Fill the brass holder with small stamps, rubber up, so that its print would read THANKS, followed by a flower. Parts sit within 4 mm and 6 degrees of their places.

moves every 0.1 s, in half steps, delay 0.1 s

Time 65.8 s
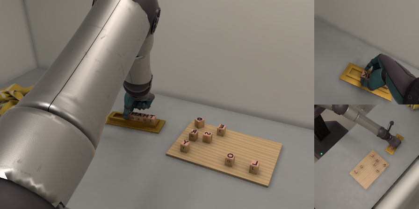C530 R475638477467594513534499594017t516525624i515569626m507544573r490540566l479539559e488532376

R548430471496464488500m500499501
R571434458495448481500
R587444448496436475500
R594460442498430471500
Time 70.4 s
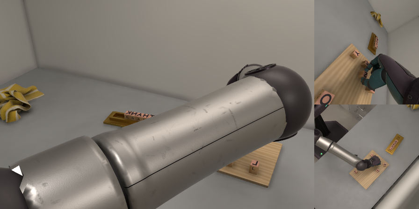C530 R533639445510598519411500546009t515529624i515562626m507544570r490540562l479539556e536556346

R499470498m500500497l500500498
R488446504500506500500t501509498m500500497r500500497l500500498e502468493
R470424513501518502500e501444489
R441422528502536503500m500500497r500501497l500501498e495426491
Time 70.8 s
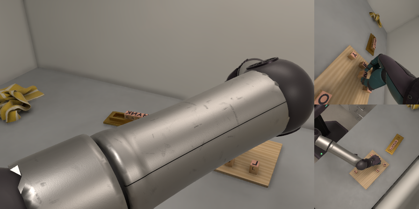C530 R532632446510598518413500549010t515528624i515562626m507544567r490540559l479539554e536552344

R413432544504554505500e481412505
R392452553504566505500m500500497
R381470559505574504500m500501498r499501499l500501499
R378482561505576504500
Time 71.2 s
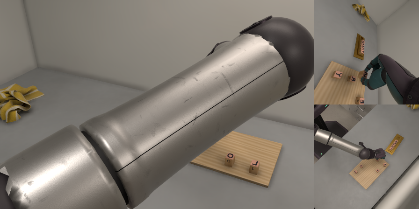C530 R519624453513598516430498571010t515528624i515562626m507544564r490541557l479540552e534541345

R378490561508578504500
R384492559510574503500r500502499l500501499
R395494553510568503500
R405494550508562501500
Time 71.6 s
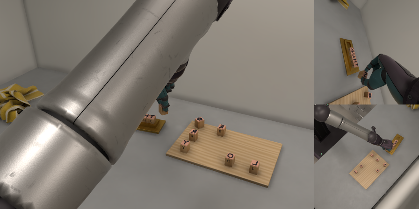C530 R497623463517598512470494595010t515528624i515562626m507545563r490543556l478542551e502518363

R411500548507558500500
R414506549508558497500e243522559
R412510550508556497500
R412518550508556497500
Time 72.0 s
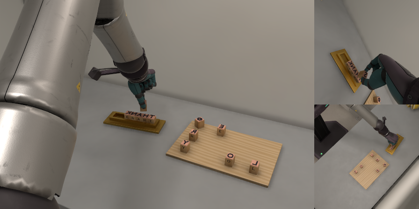C530 R483625471520598508503491600010t515528624i515562626m507545563r490543556l478542551e463518373

R414524546508554497500
R425526537506546495500
R441522528505534496500
R461516518503522498500
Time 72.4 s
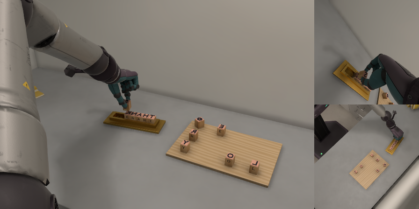C530 R471629477523597506529488595010t515528624i515562626m507545563r490543556l478542551e436533375

R479510509
R490506503502506499500
R496502498
hold
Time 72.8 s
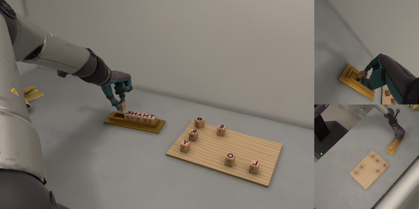C530 R468631479524597505534487593010t515528624i515562626m507545563r490543556l478542551e432538375

hold
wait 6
R503498498
hold
hold
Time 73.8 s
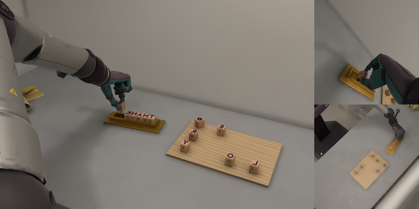C530 R468631479524597505534486593010t515528624i515562626m507545563r490543556l478542551e432538375

hold
hold
R502498496506500498500
R505500496508500497500
R504510495508500497500
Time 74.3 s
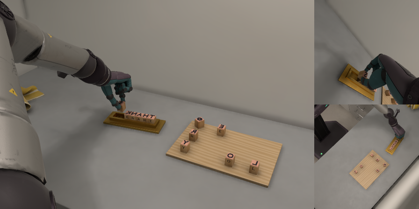C530 R469631479525597507534484593010t515528624i515562626m507545563r490543556l478542551e431538374

R502522496
R502530496
R500528497
R498518494
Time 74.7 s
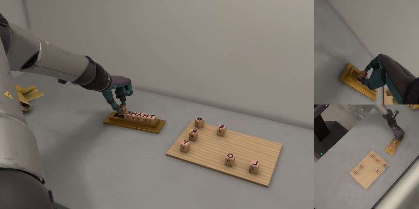C530 R469635479526596509534482592010t515528624i515562626m507545563r490543556l478542551e429542375

R498512491
R499508496490500497500
R501510502479500496500
R505510506475500497500
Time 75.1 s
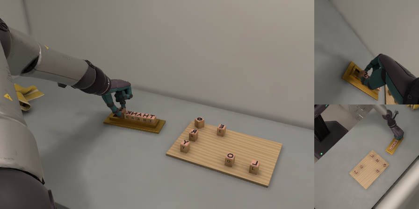C530 R468637478527596505534486593010t515529624i515562626m507545563r490543556l478542551e431544375

R506508505477500500500
R508504501486500505500
R509502498496500511500
hold
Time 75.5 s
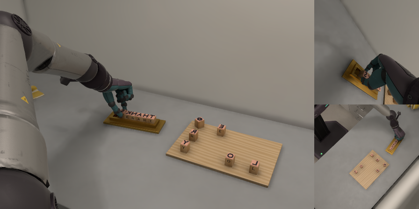C530 R469639479525597495534496594010t515529624i515562626m507545563r490543556l478542551e437544378

hold
hold
R500498497501500502500
hold
hold
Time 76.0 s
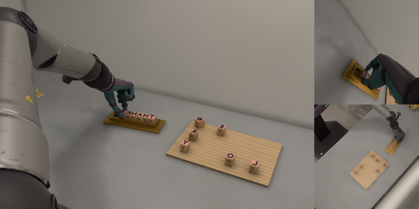C530 R469639479523597496534496594010t515529624i515562626m507545563r490543556l478542551e439543378

hold
Rt500505499i501496499
Rt501500500i500499500
R502500496t500498500i500502500
Rt500496500i499504500
Rt500494500i500508500m500500502r500499502l500499501
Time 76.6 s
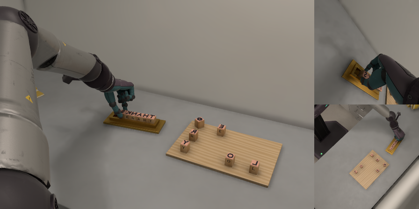C530 R470639479522597496534496594013t515526624i515564626m507545563r490543556l478542551e439543378

Ri500507500m500499505r500497503l501497503
Rt500499500i500504500m500499504r500498506l501498505
Rm499499507r500499504
Rm499500506l500500502
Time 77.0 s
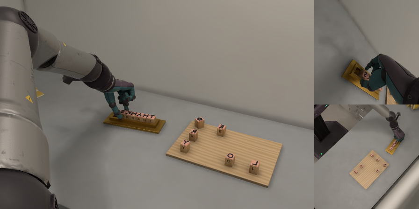C530 R470639479522597496534496594019t515523624i515571626m507544568r490541561l479539555e439543378

R500496497m500500502r500500502l500500502
R500494497m500500502r500500502
R500492497m500500502
R502482499r500500502l501500502
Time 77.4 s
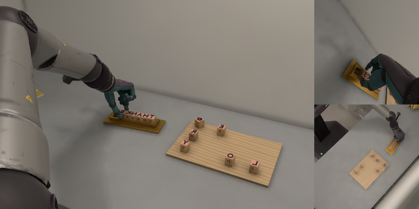C530 R470639479522597496534496594018t515524624i515571626m506543572r490541563l478539557e439543378

R503464498500502500500r500500502
R522444493501508502500m500500501r500500502
R553428484501518504500r500500502l500500501
R590428476502530509500l500500501
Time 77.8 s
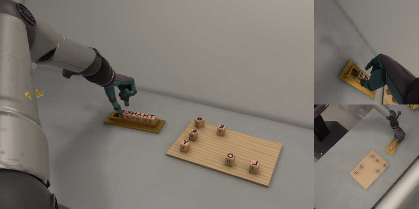C530 R472632478522598496537496593018t515524624i515571626m506543574r490541565l479539559e439538377

R622438469503542513500
R642458464504548515500
R650474462507552515500
R653488460508554514500
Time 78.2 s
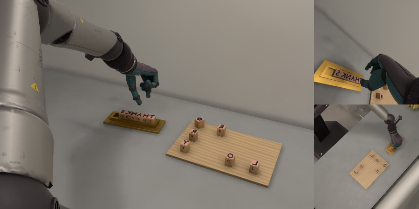C530 R493624473513599494559498580018t515524624i515571626m506543574r490541566l479539560e448531378

R653500460510554513500
R649510461510552513500
R636518463509546511500
R612520469509538508500
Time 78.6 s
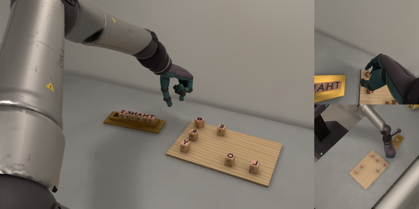C530 R517625468503600496580499560018t515524624i515571626m506543574r490541566l479539560e459534380

R586520474508530507500
R558516483505522504500
R535510490504514502500
R520506493
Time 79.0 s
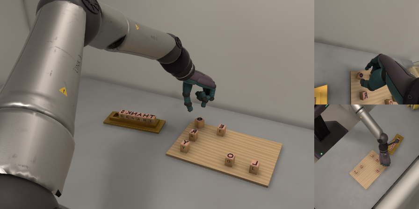C530 R529628465500600499588500547018t515524624i515571626m506543574r490541566l479539560e465537381

hold
hold
hold
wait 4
R502514499500498500500
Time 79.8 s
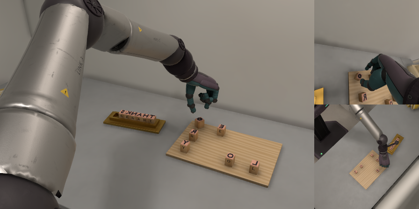C530 R530628465500600500589500546018t515524624i515571626m506543574r490541566l479539560e465538381

R502530499
R502546499
R502552499501498502500t500505500i500493500
R500544497
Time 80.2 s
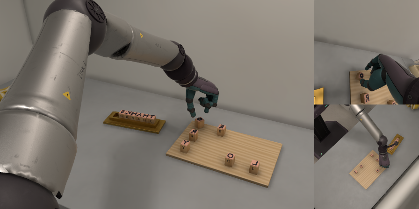C530 R530634465500600499588500547017t515524624i515570626m506543574r490541566l479539560e466542382

R502532496i500492499
R500516497t500505500i501492499
Ri501493500
Rt500503499i501496499
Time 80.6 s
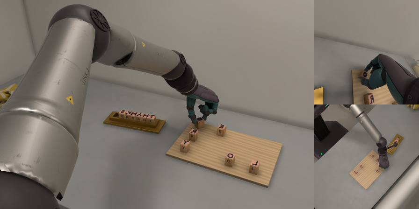C530 R530639465500600500588500548010t515528625i515563626m506543574r490541566l479539560e467544382

Rt500507498i501493498m500500498r500500498l500500498
Rt500509497i501491496m500500497r500500497l501500497
Rt501510497i501490497
R500500497t501510498m500500497r500500497l501501497
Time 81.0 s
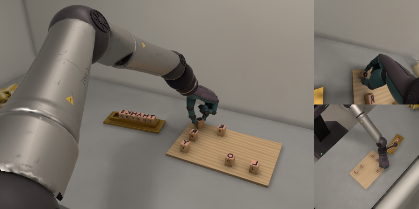C530 R530639465500600500588500548009t515529624i515562625m506543572r490541564l479539557e467544382

Rm500500497r500500497
R500502497t501509498m500500497l500500498
Rm500500497r500500497l500500498
hold
Rm500500497r500501497l500501498
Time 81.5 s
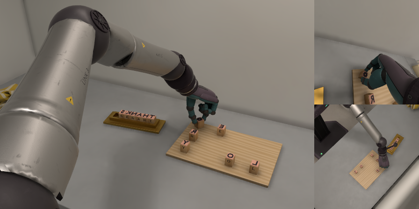C530 R530639465500600500588500548009t515529624i515562626m507544567r490540559l479540554e467545382

hold
Rm500500497r500501498l500501498
hold
R500490497m500501498r499501498
R500472497
R487446500499496498500
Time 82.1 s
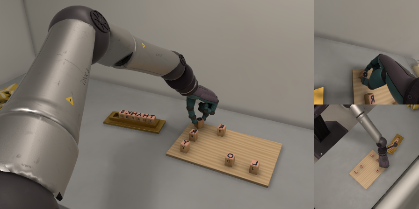C530 R530639465500600500588500547009t515529624i515562626m507544564r490542557l478541551e467544382

R465422507500490497500
R431418513501478494500
R399430520500468493500
R372450528500460490500
